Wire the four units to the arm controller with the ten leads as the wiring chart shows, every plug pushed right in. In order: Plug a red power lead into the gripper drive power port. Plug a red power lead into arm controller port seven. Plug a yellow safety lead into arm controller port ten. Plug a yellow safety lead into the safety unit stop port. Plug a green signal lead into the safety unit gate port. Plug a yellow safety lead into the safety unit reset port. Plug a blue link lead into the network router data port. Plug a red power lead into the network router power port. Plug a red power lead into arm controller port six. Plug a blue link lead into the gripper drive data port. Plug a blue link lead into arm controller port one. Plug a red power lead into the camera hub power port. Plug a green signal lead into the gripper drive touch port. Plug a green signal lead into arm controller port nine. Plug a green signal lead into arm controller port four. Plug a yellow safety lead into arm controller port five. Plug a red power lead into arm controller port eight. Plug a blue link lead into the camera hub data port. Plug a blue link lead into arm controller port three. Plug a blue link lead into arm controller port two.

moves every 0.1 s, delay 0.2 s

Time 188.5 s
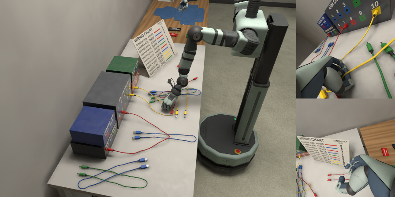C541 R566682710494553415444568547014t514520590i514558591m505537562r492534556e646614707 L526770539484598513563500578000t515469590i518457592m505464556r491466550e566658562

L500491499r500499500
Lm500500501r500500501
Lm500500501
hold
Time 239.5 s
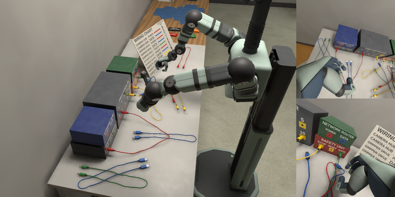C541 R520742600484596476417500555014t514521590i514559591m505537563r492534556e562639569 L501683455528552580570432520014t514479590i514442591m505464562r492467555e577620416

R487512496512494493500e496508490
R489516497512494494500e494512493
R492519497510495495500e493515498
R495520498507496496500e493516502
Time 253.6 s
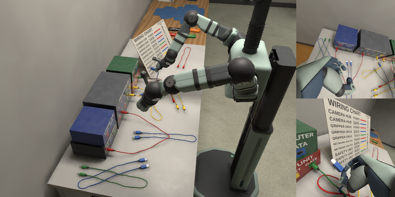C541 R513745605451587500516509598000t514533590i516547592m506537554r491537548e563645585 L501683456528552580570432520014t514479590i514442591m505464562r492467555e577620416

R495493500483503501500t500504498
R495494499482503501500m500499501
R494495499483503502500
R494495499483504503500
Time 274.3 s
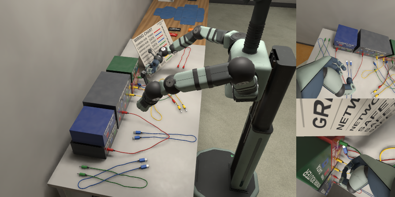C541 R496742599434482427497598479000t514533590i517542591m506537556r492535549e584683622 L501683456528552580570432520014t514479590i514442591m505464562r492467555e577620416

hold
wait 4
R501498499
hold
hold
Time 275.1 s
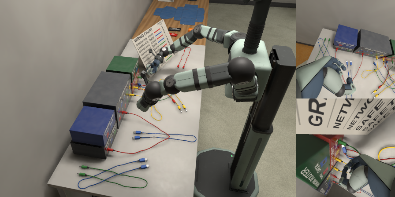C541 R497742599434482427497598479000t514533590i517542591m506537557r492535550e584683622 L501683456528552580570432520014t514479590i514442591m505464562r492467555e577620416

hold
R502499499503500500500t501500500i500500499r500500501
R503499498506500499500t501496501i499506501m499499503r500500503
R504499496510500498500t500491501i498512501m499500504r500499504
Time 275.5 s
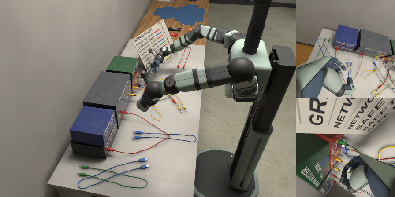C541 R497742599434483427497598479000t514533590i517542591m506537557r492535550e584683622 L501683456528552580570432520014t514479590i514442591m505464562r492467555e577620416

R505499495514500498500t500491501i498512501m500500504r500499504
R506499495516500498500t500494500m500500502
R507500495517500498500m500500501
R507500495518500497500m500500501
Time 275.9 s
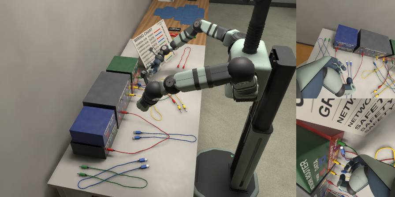C541 R498742598434497425499600496008t514525591i515554592m505537561r492533555e583673622 L501683456528552580570432520014t514479590i514442591m505464562r492467555e577620416

R507499495518500497500
R506499495517500497500
R506500495517500497500
R506500495517500498500
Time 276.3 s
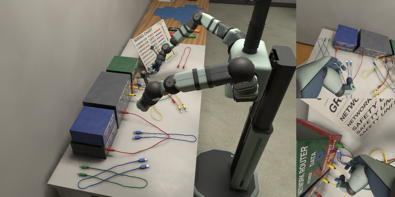C541 R501743596434519427503597523010t514523590i515556592m505537562r492533555e580658618 L501683456528552580570432520014t514479590i514442591m505464562r492467555e577620416

R507499495517501498500
R507500494518501497500e486479473
R506500494518500497500e485482470
R505500493517500497500e486486471
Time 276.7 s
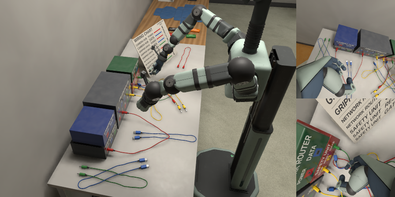C541 R503744594434540436507588548010t514523590i515556592m505537562r492533555e577647610 L501683456528552580570432520014t514479590i514442591m505464562r492467555e577620416

R504501494517500497500e486489470
R501503493516499497500e484495467
R497505493516499497500
R494507492516498496500
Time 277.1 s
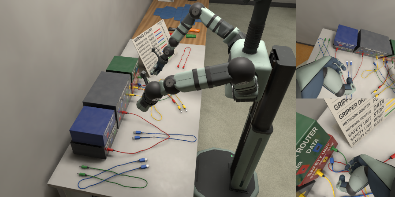C541 R505746591438560451510569572010t514523590i515556592m505537562r492533555e569640593 L501683456528552580570432520014t514479590i514442591m505464562r492467555e577620416

R493508492516498495500
R492509492517498495500
R492509492517498495500
R493509492516498495500
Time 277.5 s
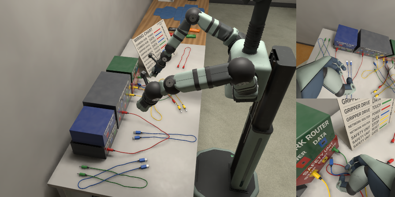C541 R502749589443574464512551585010t514523590i515556592m505537562r492533555e564641581 L501683456528552580570432520014t514479590i514442591m505464562r492467555e577620416

R492509492516498496500
R492510493514498497500
R493511495512498497500
R494512498507499498500e494522493
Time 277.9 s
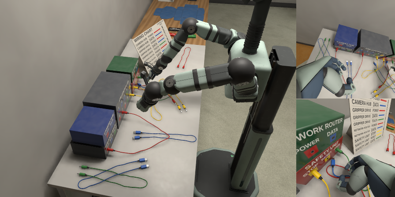C541 R497754586450585484511525596010t514523590i515556592m505537562r492533555e557651562 L501683455528552580570432520014t514479590i514442591m505464562r492467555e577620416

R494513500503500499500e494522502
R495513503
R496513502
R497509501
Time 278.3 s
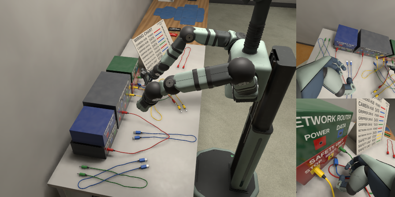C541 R495759585452587490511518598010t514523590i515556592m505537562r492533555e556657560 L501683456528552580570432520014t514479590i514442591m505464562r492467555e577620416

R498505501
R500502501
hold
hold
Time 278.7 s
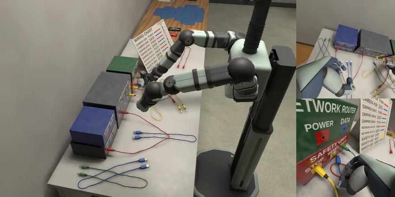C541 R493763586452587490511518598010t514523590i515556592m505537562r492533555e555663560 L501683455528552580570431520014t514479590i514442591m505464562r492467555e577620416

hold
hold
hold
R501500502
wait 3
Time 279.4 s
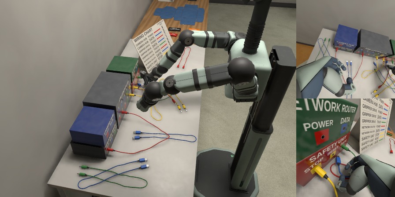C541 R493763586452587490511518598010t514523590i515556592m505537562r492533555e555663561 L501683455528552580570432520014t514479590i514442591m505464562r492467555e577620416

R500501499501505500500
R499503499502510500500
R498505498502513500500
R498506498502513499500e499527493
R500506500501509499500e499523498
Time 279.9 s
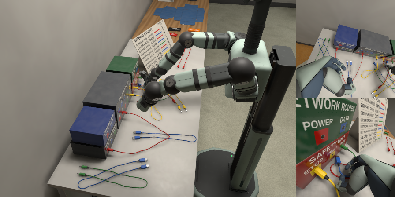C541 R492764586451587495518516597010t514523590i515556592m505537562r492533555e554666559 L501683456528552580570432520014t514479590i514442591m505464562r492467555e577620416

R501506501
R501506501
R502506501
Rt500501500
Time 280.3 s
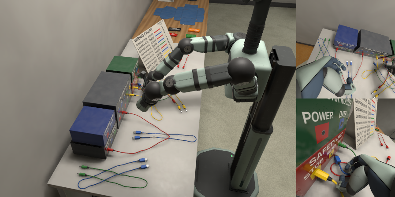C541 R491767586452588502531514594010t514523590i515556592m505537562r492533555e554674557 L501683455528552580570432520014t514479590i514442591m505464562r492467555e577619416

R501502500t499501500
Rt499502500i500498500
R502501501501500500500t499505500i500495500
hold
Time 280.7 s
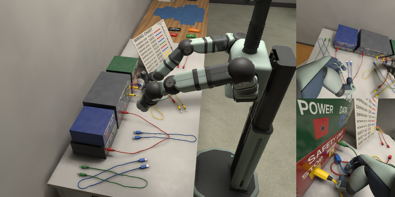C541 R491768585452588502531514594010t515523591i515556592m505537562r492533555e554676557 L501683455528552580570432520014t514479590i514442591m505464562r492467555e577620416

Ri501495500
Ri500495500
Ri501495500
Rt500502500i501495500
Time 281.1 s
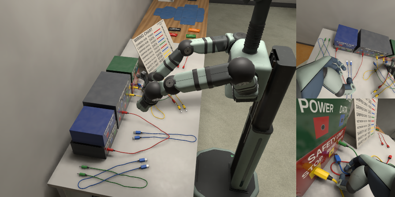C541 R491769586452587503531514594005t515527591i515551592m505537562r492533555e554676557 L501683455528552580570432520014t514479590i514442591m505464562r492467555e577620416

Rt500504499i501495499
Rt500504500i501495499
Rt499505500i500495499
Rt499505500i500495499
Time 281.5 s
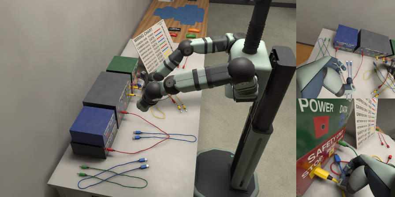C541 R491769586452588503531514594000t515529591i516544592m505537562r492533555e554676557 L501683455528552580570432520014t514479590i514442591m505464562r492467555e577620416

R503497500t500505499
R505495500t500503498i501497498
R507493502t500506496i501494496m500500499r500500499
R509491503t501508495i502492494m500500497r500500497
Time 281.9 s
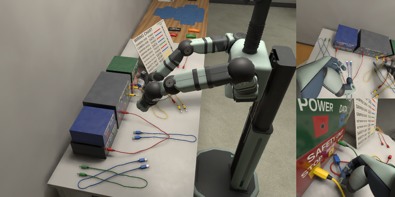C541 R492769585452588503531514594000t515530592i516543593m505537562r492533555e554676557 L501683456528552580570432520014t514479590i514442591m505464562r492467555e577620416

R510489504
R511489506m500500497
R512489507m500500497r500500498
R512488507r500500498
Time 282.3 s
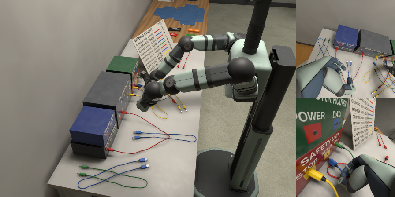C541 R495765586452587503531514594000t515530591i516542592m505537560r492534553e554670558 L501683455528552580570432520014t514479590i514442591m505464562r492467555e577620416

R511487508501501502500m500500497r500500498
R510487509502502505500r500500498
R508486511504503507500m500500498r500500498
R506485512506504510500m500500498r500501498
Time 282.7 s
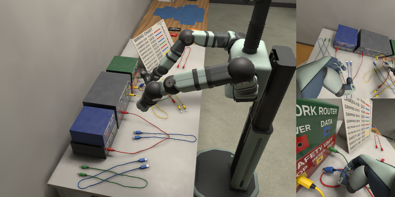C541 R499760589451587504531513594000t515530591i516542592m506537557r492534551e555662561 L501683456528552580570432520014t514479590i514442591m505464562r492467555e577620416

R506485513506504511500m500500498
R506485512506504511500r500501499
R505487511506504510500m500501499r500501499
R504491508504503507500m500501499
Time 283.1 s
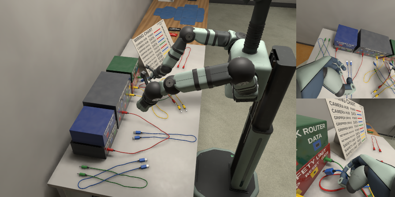C541 R502754595440579513534511593000t515530591i516542592m506537554r492534548e555658562 L501683455528552580570431520014t514479590i514442591m505464562r492467555e577620416

R503495504502502503500r500501499e500502503
hold
hold
hold
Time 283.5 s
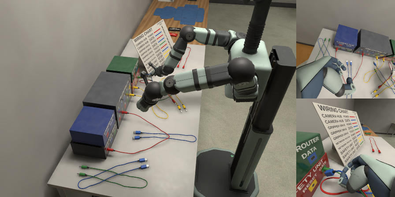C541 R503749598432571521537509592000t515530591i516542592m506538553r492535547e556657562 L501683455528552580570431520014t514479590i514442591m505464562r492467555e577620416

hold
hold
R501500501
R502501501
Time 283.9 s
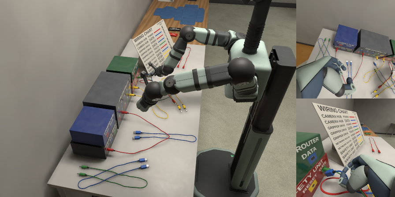C541 R503749598432571521538509592000t515530591i516542592m506538553r492536547e556658562 L501683455528552580570432520014t514479590i514442591m505464562r492467555e577620416

hold
hold
R501499501
hold
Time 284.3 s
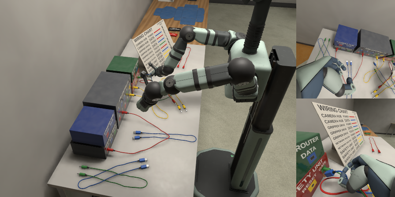C541 R503750598433571521538509592000t515530591i516542592m506538553r492536547e556658562 L501683456528552580570432520014t514479590i514442591m505464562r492467555e577620416

L503502503500500501500t500497500i500503500
R501499501499499499500 L506506508499501502500t500495500i500505500
R502499501497498498500 L511513516499502505500
R503499502495497496500 L516521524498503507500i501505500
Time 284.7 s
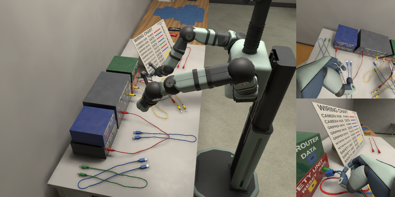C541 R503749598433571521538509592000t515530591i516542592m506538553r492536547e556657562 L501684456528553580571432520012t514478590i514443591m505464562r492467555e578620416

R503499503495496495500 L520526529498504508500i501505500
R503499503495496495500 L521529532498505510500t501498500i501505500
R503499502494496494500 L521531532498504510500i500505500
R502498501494496494500 L521530532498504510500t500497500i500505500
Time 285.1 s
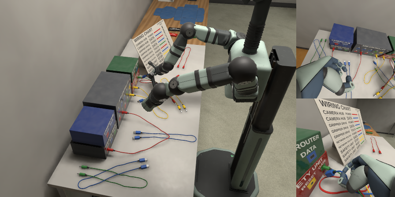C541 R504750599437576513534513593000t515530591i516542592m506538553r492536547e557653567 L508694467526558577579441517005t514474590i515449592m505464562r492467555e578619416

R502499502494496494500 L521530532498504509500t500497500i500505500
R502499502495496495500 L521530532498504509500t500496500i501505500
R502499502496497496500 L520530532498504510500t500496500
R502499501496498497500 L520530533497504510500t500496500
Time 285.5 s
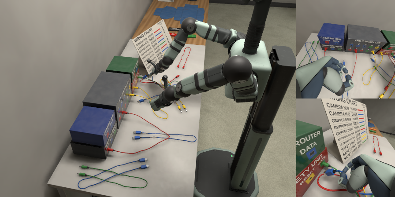C541 R504750599443582503530518594000t515530591i516542592m506538553r492536547e558650571 L515707480523563574586452514000t515472590i516454592m505464562r492467555e574620418

R502499501498498498500 L517528534498504510500t500496500i500501499
L513527535498504509500t500496500
L510526536499503509500
L508525538499503509500t500498498i500504498m500500499r500499499
